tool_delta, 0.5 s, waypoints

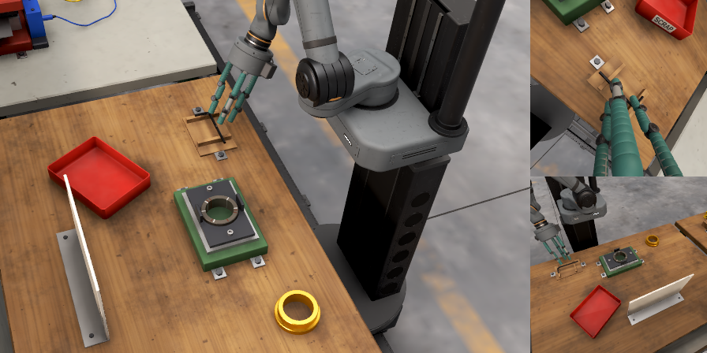R -38 1151 1287, -38 85 -35, -80 -50 -33, 47. Base. Camera 1209, 5 73 68, 100 -6 0

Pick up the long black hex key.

R499500537500500500475
